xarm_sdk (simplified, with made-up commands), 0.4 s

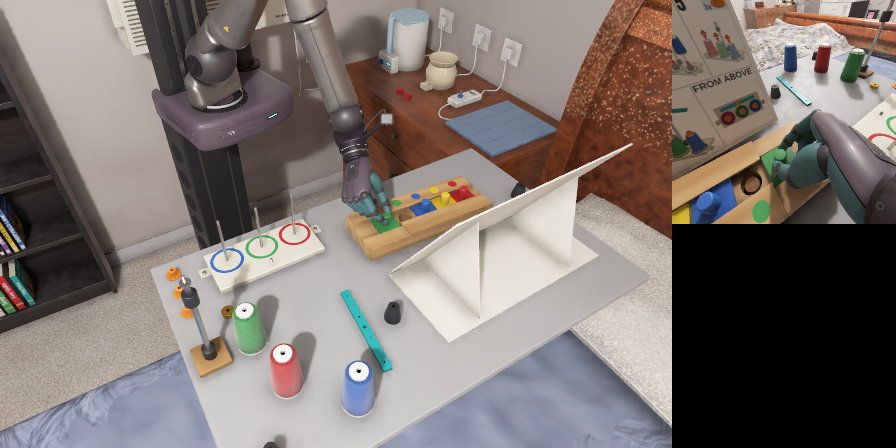R 540 103 59, 56 26 -79, 42 -91 0, 6, tips 15 32 124, 16 61 125, 7 45 62, -10 43 56, -22 42 51. Base. Camera 1052 -483 754, -55 48 -68, 66 75 -1
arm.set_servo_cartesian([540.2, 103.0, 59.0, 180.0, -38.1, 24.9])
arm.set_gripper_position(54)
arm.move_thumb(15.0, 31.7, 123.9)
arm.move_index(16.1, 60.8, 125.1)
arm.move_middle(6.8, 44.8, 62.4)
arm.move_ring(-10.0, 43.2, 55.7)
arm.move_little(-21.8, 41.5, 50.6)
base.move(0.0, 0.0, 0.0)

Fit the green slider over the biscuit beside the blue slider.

arm.set_servo_cartesian([542.4, 113.3, 58.8, 180.0, -38.2, 24.9])
arm.set_gripper_position(0)
arm.move_thumb(18.0, 47.7, 118.9)
arm.move_index(18.3, 45.4, 119.6)
arm.move_middle(6.8, 44.8, 62.3)
arm.move_ring(-10.3, 42.6, 55.8)
arm.move_little(-21.3, 41.0, 51.0)
